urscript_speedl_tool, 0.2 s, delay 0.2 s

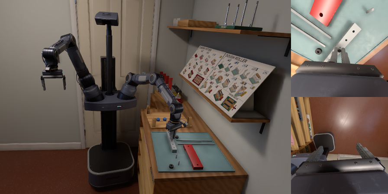R -571 423 1124, 0 100 0, -96 0 -29, 110. L 234 709 1059, 0 100 0, -80 0 -60, 12. Base. Camera 772, 2 37 93, 100 -7 0

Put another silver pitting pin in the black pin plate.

speedl(in_tool([0.000, 0.000, 0.000, 0.00, 0.00, 0.00]), a=5) # right
rq_move(0) # right
speedl(in_tool([-0.004, -0.004, -0.169, 0.00, 0.00, 0.00]), a=5) # left
rq_move(239) # left
set_base([0.000, 0.000, 0.00])
